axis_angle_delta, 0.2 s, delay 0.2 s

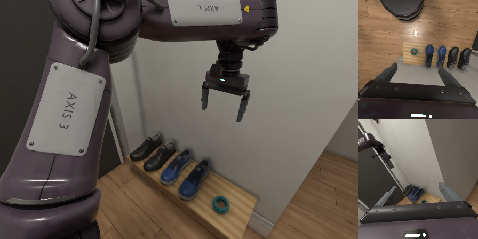R 471 -326 584, 57 82 -7, 76 -55 -33, 110. L 539 224 643, 0 0 -100, 0 100 0, 110. Head 39 32. Camera 123 55 877, 66 54 -53, 63 -77 0

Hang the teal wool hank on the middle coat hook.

right position: 0.0 0.0 -0.1
left position: -0.1 -0.1 -2.3; rotation: 0.05 -0.48 -0.87 7.9
